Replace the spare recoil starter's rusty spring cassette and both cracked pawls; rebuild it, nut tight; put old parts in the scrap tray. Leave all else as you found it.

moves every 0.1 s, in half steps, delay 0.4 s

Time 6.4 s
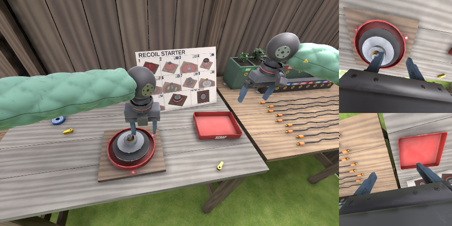C544 R595599375500600500402500480110e701562309 L483615341500600499599500510061e390541256

L530498444e503492497
L548498472
L551496507
L536498541
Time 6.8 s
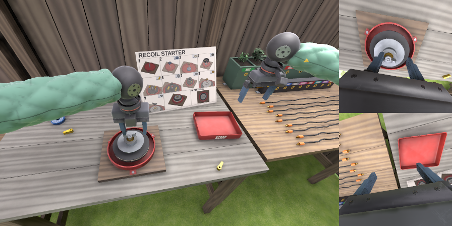C544 R595598374500600500402500480110e702561309 L475614335500600500599500510062e384543247

L515498557e532498552
L484498556e517506533
L462496544
L450496508
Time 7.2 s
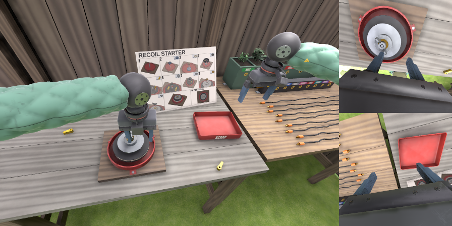C544 R595598374500600500402500480110e701561309 L484614332500600500599500510062e388540253

L450496476
L470496448e473512465
L495498436e483500470
L523498443
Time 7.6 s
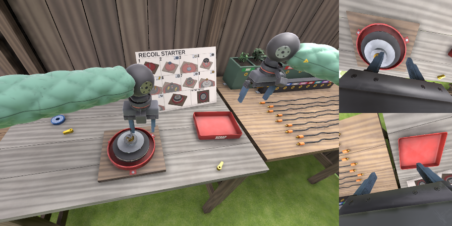C544 R595598375500600500402500480110e701561309 L481614342500600499599500511061e390541256

L544498462
L550496500
L543496531
L521496554
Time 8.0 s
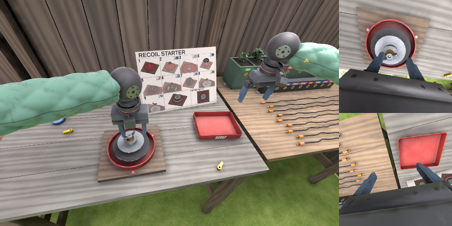C544 R595598374500600500402500480110e702561309 L476614332500600500599500510062e384542247

L495498559e523504542
L467498547e505510517
L451496521e487518495
L450496484e475518474
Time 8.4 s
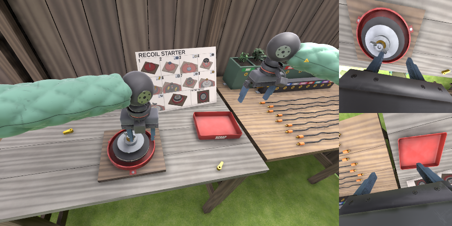C544 R595598375500600500402500480110e701561309 L485614334500600500599500510062e389540255

L460496455e471514464
L486496439e477508467
L515498437e491500484
L539498457
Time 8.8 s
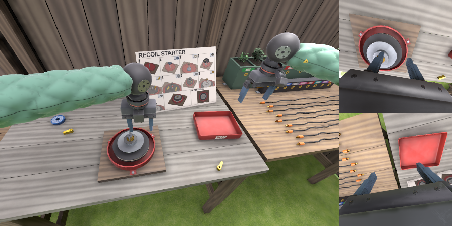C544 R595598375500600500402500480110e701561309 L478614342500600499599500511061e387542253

L551496487
L546498523
L530498549
L501498559e527500543
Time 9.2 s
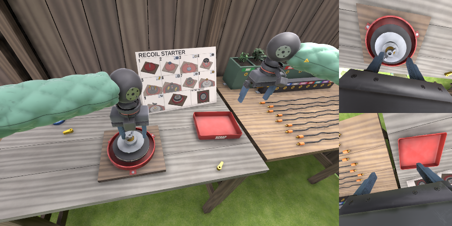C544 R595598374500600500402500480110e702561309 L476614332500600500599500510062e384543247

L474496554
L454496527
L448496494
L457496463
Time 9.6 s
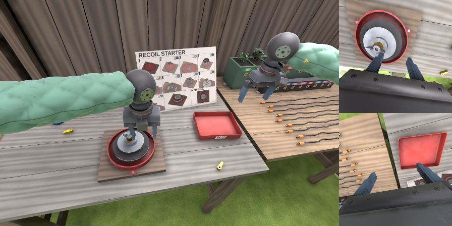C544 R595598375500600500402500480110e701561309 L485614336500600500599500510062e390540256

L479498443e476506465
L507498441
L524498455
L496506493
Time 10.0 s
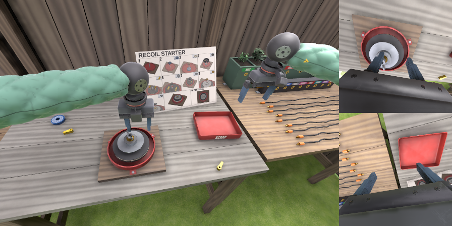C544 R595598375500600500402500480110e701561309 L476613341500600500599500511061e386543251

L455512526
L455512526
L480506508
hold
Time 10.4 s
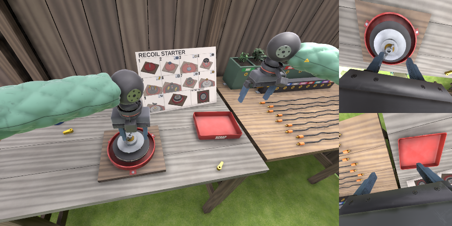C544 R595598374500600500402500480110e702561309 L477613331500600500599500510062e384542247

hold
hold
hold
L499500499
